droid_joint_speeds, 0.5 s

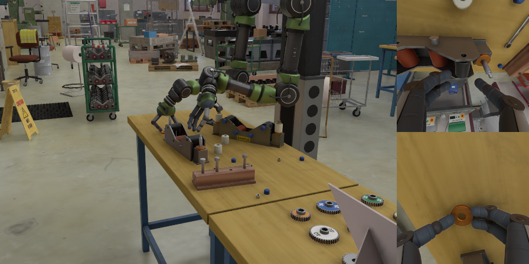R joints -14 1 92 -23 -54 -146, 549 -145 5, 8 -2 -100, -97 22 -9, 25, tips 0 -22 129, 12 21 130, -12 21 130. L joints -19 -2 111 -57 -97 -71, 524 216 129, 49 19 -85, -9 98 16, 42, tips 0 30 146, 12 -29 147, -12 -29 147. Torso joints 749. Base. Camera 1073 1641 595, -35 -89 -30, -93 37 0

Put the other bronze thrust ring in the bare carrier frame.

[0.00, 0.00, 0.09, 0.02, -0.08, -0.04, 0.92, 0.000, 0.000, 0.000, 0.000, 0.000, 0.000, 0.000, 0.000, 0.000, 0.00, 0.00, 0.00, 0.00, 0.00, 0.00, 0.66, 0.000, 0.000, 0.000, 0.000, 0.000, 0.000, 0.000, 0.000, 0.000, 0.000, 0.000, 0.000, 0.000]
